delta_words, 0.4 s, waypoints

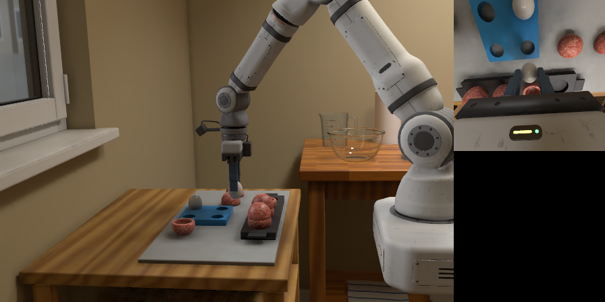R 7 349 1422, -1 100 0, 16 0 99, 30. Base. Camera 440, -1 18 98, 100 4 0

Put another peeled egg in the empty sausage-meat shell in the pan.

R right 71 up 11 near 10 tipright 1 close 1 B500500500
